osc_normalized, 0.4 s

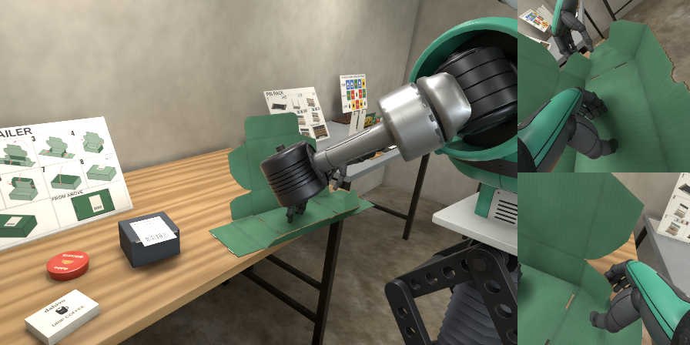R 548 -145 841, 1 36 -93, 100 -1 1, 51, tips 15 14 124, 21 81 125, 4 79 125, -12 80 122, -28 82 109. L 494 60 798, 0 -2 -100, -34 94 -2, 50, tips 15 -14 125, 21 -79 125, 4 -79 125, -13 -80 122, -27 -82 109. Base. Camera -187 760 1308, 73 -58 -36, -60 -80 6

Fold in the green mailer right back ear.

[-0.200, 0.178, 0.042, -0.130, -0.009, 0.081, -0.04, 0.000, 0.000, 0.000, -0.001, -0.010, -0.003, 0.000, 0.000, 0.000, 0.000, 0.000, 0.000, 0.000, 0.000, 0.000, 0.000, 0.000, 0.000, 0.000, 0.000, 0.000, 0.01, 0.000, 0.000, 0.000, 0.000, 0.000, 0.000, 0.000, 0.000, 0.000, 0.000, 0.000, 0.000, 0.000, 0.000, 0.000, 0.000, 0.000, 0.000]
